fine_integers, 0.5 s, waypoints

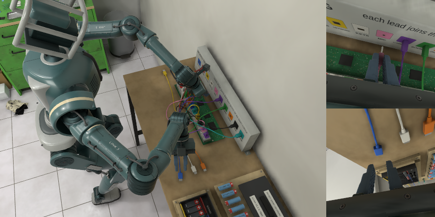R 368 -416 62, -15 -56 -82, 96 -27 0, 24. L 604 -124 102, 57 1 -82, 2 -100 0, 10. Base. Camera 158 -799 1112, 19 53 -82, 94 -33 0
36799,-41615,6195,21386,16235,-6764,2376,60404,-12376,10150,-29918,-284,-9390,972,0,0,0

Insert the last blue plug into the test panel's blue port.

36782,-41696,4984,21817,15804,-6940,2320,61279,-12298,9647,-29955,73,-9432,26,1,-1,0
